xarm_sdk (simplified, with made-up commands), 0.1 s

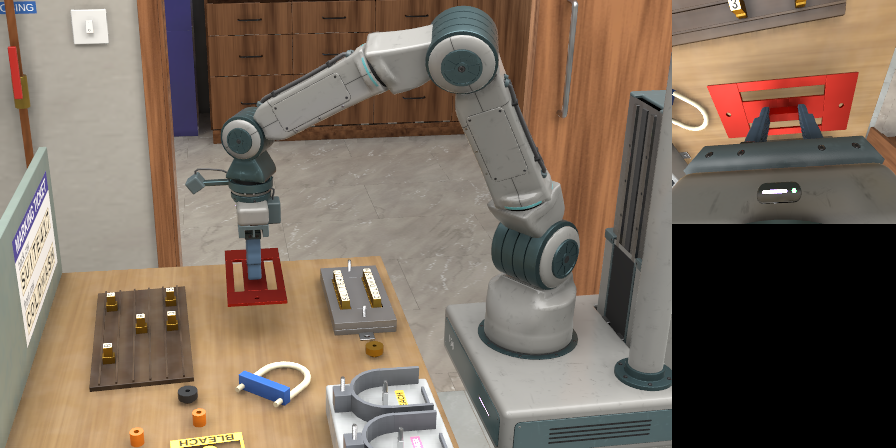R 512 -62 89, 0 -1 -100, -1 -100 1, 40. Base. Camera 578 1313 737, -13 -91 -39, -99 14 0
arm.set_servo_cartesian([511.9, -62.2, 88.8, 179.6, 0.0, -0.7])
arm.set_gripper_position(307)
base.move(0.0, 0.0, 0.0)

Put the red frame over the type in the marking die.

arm.set_servo_cartesian([460.8, -65.6, 94.0, 179.6, 0.1, -0.7])
arm.set_gripper_position(227)
